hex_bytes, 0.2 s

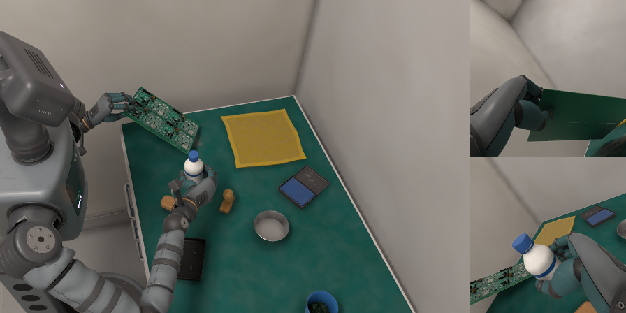R -51 996 765, -33 34 88, 94 0 35, 42, tips 15 17 124, 21 73 125, 4 75 125, -13 76 122, -28 71 109. L -258 1001 1007, 89 27 38, -28 96 -1, 0, tips 15 -43 122, 21 -54 125, 1 -53 125, -13 -55 120, -28 -50 110. Camera 1143, 5 77 64, 100 -7 0

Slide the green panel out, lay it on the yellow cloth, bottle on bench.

77E87963A7C47F981BB6580080080080080080080080080080080080080080080085F69493087577F831FFF8008008007FC8277E4800800800800800800800800800
